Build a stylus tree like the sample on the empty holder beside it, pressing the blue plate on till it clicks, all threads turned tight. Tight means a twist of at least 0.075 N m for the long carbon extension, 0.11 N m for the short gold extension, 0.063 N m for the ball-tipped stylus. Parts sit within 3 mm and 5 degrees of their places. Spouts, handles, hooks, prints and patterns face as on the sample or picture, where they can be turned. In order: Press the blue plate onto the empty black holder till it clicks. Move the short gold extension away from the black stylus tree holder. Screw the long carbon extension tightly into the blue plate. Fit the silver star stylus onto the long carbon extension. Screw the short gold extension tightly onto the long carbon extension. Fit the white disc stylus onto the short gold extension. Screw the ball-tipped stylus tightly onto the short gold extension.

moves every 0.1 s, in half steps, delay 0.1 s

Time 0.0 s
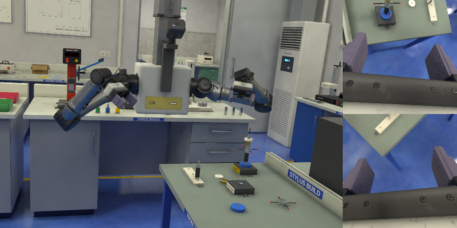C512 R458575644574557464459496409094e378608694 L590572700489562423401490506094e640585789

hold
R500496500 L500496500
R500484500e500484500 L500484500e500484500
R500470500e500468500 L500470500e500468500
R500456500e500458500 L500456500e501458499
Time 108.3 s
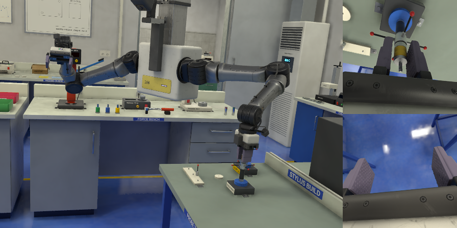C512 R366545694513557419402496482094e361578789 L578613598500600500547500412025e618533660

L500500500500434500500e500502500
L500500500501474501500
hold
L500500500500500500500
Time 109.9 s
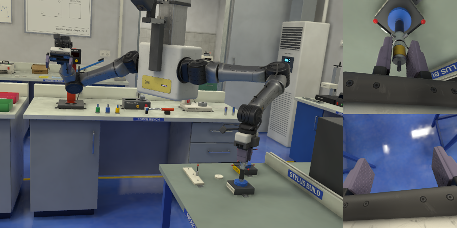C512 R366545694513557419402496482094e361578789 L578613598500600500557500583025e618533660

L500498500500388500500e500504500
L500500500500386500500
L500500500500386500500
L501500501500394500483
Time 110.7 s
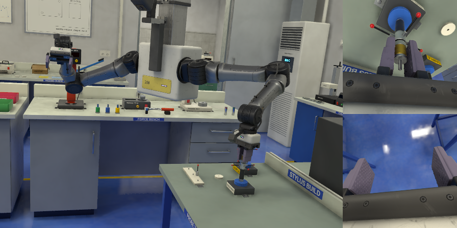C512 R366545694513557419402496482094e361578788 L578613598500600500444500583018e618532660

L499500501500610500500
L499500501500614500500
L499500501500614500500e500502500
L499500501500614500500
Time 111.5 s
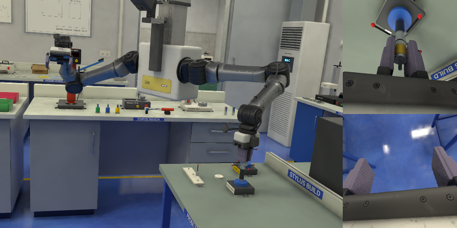C512 R366545694513557419402496482094e361578789 L578613597500600500578500562018e618533660

L500500503501614501500
L500500503501614501500e501504501
L500500506500612500500
L501500504500612500500
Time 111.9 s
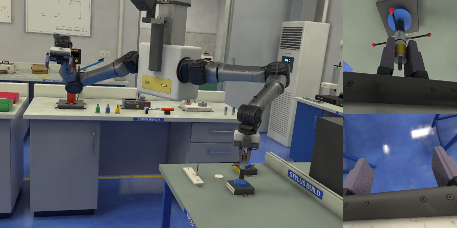C512 R366545694513557419402496482094e361577789 L578613597500600500597500475018e618533660

L501500504501614501500
L501500504501614501500e503500506
L501500504501614501500
L503500503501612501500
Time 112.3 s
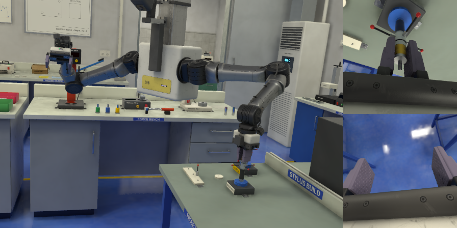C512 R366545694513557419402496482094e361578789 L577613598500600500556500417018e618532660

L503500503501612501500e501502501
L503500503501614501500
L503500503501614501500
L503500503501612501500
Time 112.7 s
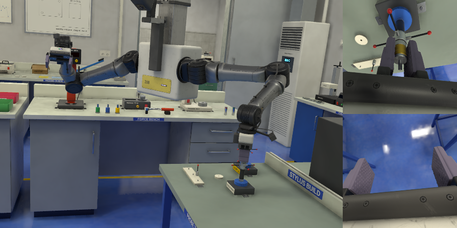C512 R366545694513557419402496482094e361577789 L577613598500600500478500403018e618533660

L503500503500612500500e501500504
L503500500500614500500
L503498500501614501500
L503498500500612500500e501502501
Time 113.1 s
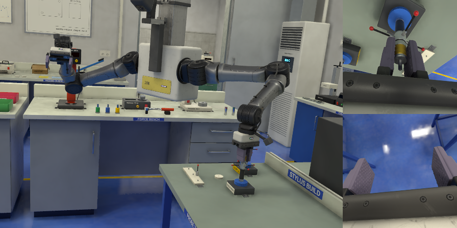C512 R366545694513557419402496482094e361578788 L578613598500600500413500450018e618532660

L503498500500612500500
L501498499500606500510
L500498500500570500507
L500498500500522500500
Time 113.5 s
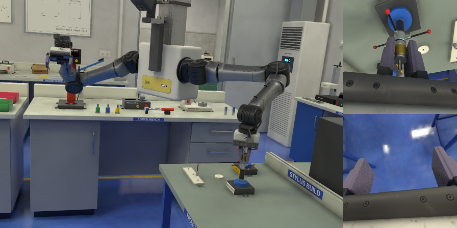C512 R366545694513557419402496482094e361578788 L578613598500600500406500534018e618532660

L500498500500462500500
L500500500501422499500e501506501
L500500500501436501500
hold
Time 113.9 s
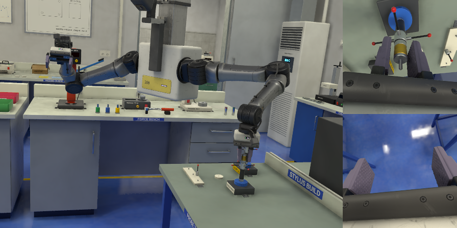C512 R366545694513557419402496482094e361578788 L578613598500600500400500505028e618532660

L501500501500496500500
hold
hold
hold
L500500500500454500500
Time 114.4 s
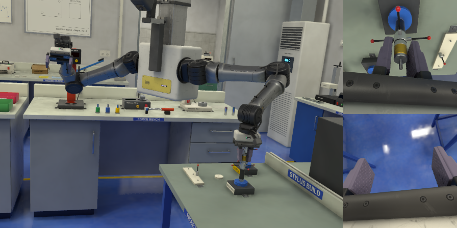C512 R366545694513557419402496482094e361578788 L578613598499600500400499500025e618533661

L500500500501408499500
L500500500501388499500
L499500499500388500500e501504501
L499500499500388500500
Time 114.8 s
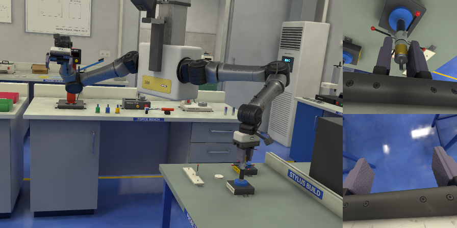C512 R366545694513557419402496482094e361578788 L578613598500600500419500441025e618532660

L500500500500388500500
L500500500500388500500
L500500500500388500500e500506500
L500502500501386499500
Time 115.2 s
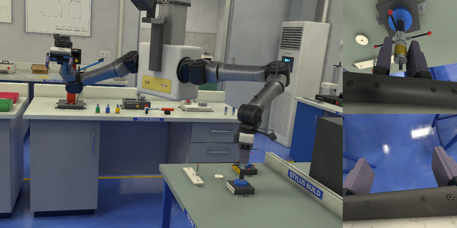C512 R366545694513557419402496482094e361577789 L578613598499600500487500401025e618532660

L500500500501386499500
L500500500500388500500
L500500500500388500500e500500500
L500500500500388500500
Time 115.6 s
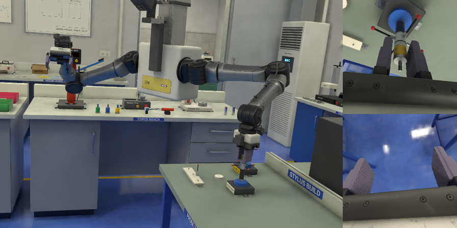C512 R366545694513557419402496482094e361578788 L578613598500600500564500423025e618532660

L500500500500386500500e500504500
L500500500500388500500
L500500500500388500500
L500500500500388500500e501504501
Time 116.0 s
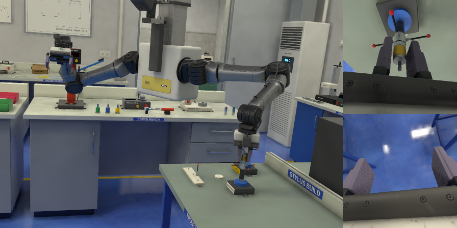C512 R366545694513557419402496482094e361578788 L578613598500600500600500494025e618532660

L500500500501386501500
L500500500501386501500
L500500500501388499500
L500500500500388500500e500506500
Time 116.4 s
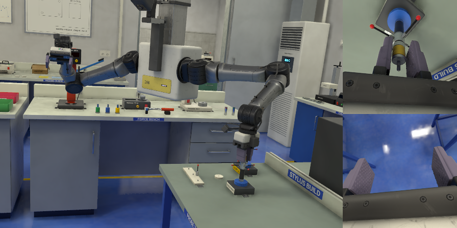C512 R366545694513557419402496482094e361577789 L578613598499600500579500562025e618533660

L500500500500388500500
L501500501500388500500
L500500500501388499500
L500500500500386500500e500504500
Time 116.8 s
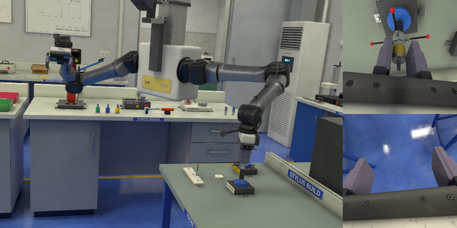C512 R366545694513557419402496482094e361578789 L578613598499600500499500600025e618533661

L500500500500394500483
L500500500500432500500
L500500500500478500500
L500500500500538500500
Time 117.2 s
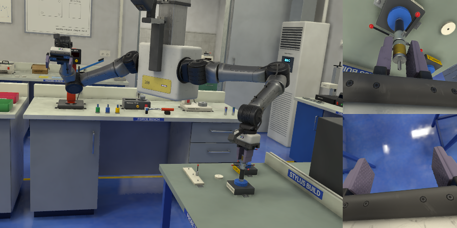C512 R366545694513557419402496482094e361578788 L578613598499600500442500581020e618533661

L500500500500586500500
L499500501500610500500e501506501
L499500501500612500500
L499498501500612500500
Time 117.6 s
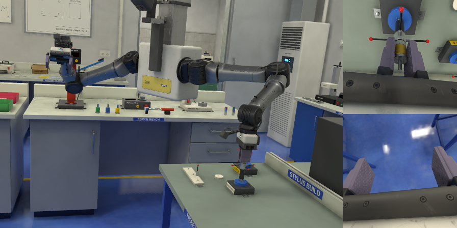C512 R366545694513557419402496482094e361578788 L578613598500600500499500600018e618533660

L499498501500612500500
L499498501500614500500e500498500
L500498503499614501500
L500498503499612501500e503502506
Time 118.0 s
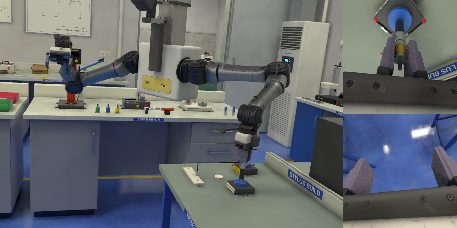C512 R366545694513557419402496482094e361578788 L578613598500600500572500569018e618533660

L500498503500612500500
L500498503501614501500
L500498503501614501500e500500500
L501498504500612500500
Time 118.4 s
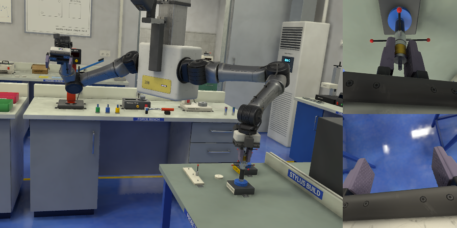C512 R366545694513557419402496482094e361578788 L578613597500600500600500494018e618532660

L501498504501612501500
L501498504501612501500e503500506
L501498504501612501500
L501498504501614501500
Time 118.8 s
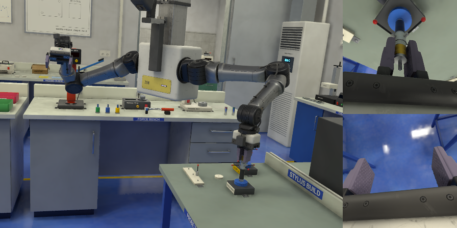C512 R366545694513557419402496482094e361578788 L577613598500600500564500424018e618532660

L503498503501614501500e503498506
L503498503501612501500
L503498503501604501500
L503498503501568501500
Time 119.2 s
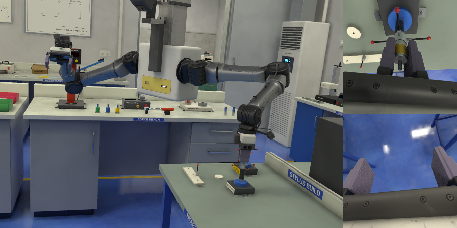C512 R366545694513557419402496482094e361578788 L577613598500600500488500401018e618533660

hold
hold
hold
L503498503501544501500e501506501
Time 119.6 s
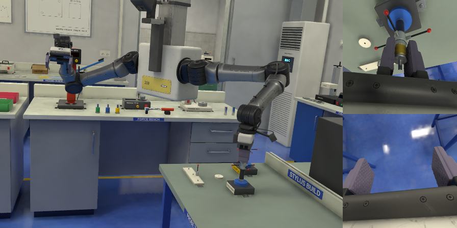C512 R366545694513557419402496482094e361578788 L577613598500600500468500405018e618532660

L503498503501590501500
L504498501500610500500
L503498500500612500500
L503498500500614500500e500504500
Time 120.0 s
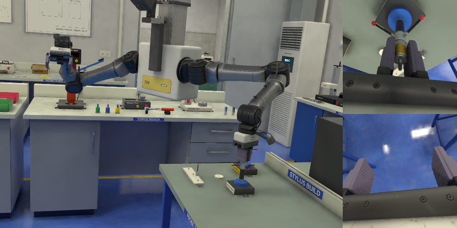C512 R366545694513557419402496482094e361578789 L577613598500600500419499441018e618532660

L503498500500614500500
L503498500500612500500
L501498501500606500510e500502500
L500498500500570500507
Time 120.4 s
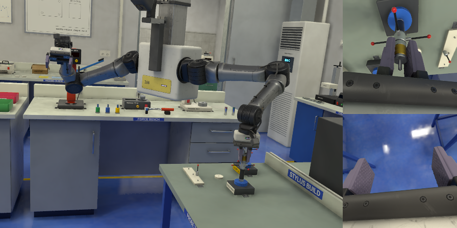C512 R366545694513557419402496482094e361578789 L578613598500600500402500518018e618532660

L500498500500522500500
L500498500500462500500
L500498500503414500500
L500500500503390500500e500500500
